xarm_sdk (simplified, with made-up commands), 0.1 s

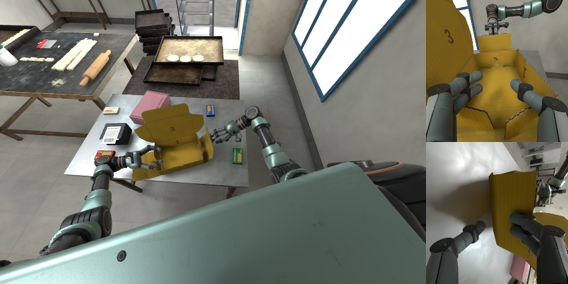R 492 -141 83, -1 81 -59, 0 59 81, 37, tips 0 -27 146, 12 27 146, -12 28 146. L 485 158 79, 0 -99 -16, -99 2 -14, 43, tips 0 30 145, 12 -30 146, -12 -30 147. Base. Camera 117 -19 736, 49 -14 -86, -28 -96 0
right.set_servo_cartesian([492.1, -141.4, 83.4, 126.1, -0.1, -179.7])
right.set_gripper_position(252)
right.move_thumb(0.0, -26.9, 145.7)
right.move_index(11.5, 27.4, 146.5)
right.move_middle(-11.5, 27.8, 146.3)
left.set_servo_cartesian([485.3, 158.0, 78.6, -139.2, -77.6, -131.4])
left.set_gripper_position(288)
left.move_thumb(0.0, 29.8, 145.2)
left.move_index(11.5, -29.8, 146.1)
left.move_middle(-11.5, -30.3, 146.8)
base.move(0.0, 0.0, 0.0)

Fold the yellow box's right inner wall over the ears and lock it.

right.set_servo_cartesian([496.5, -116.7, 92.8, 126.0, -0.1, -179.7])
right.set_gripper_position(258)
right.move_thumb(0.0, -27.1, 145.6)
right.move_index(11.5, 26.5, 146.5)
right.move_middle(-11.5, 29.2, 146.4)
left.set_servo_cartesian([484.5, 158.2, 76.0, -138.2, -77.7, -132.3])
left.set_gripper_position(297)
left.move_thumb(0.0, 30.9, 145.6)
left.move_index(11.5, -29.4, 146.4)
left.move_middle(-11.5, -30.4, 146.8)
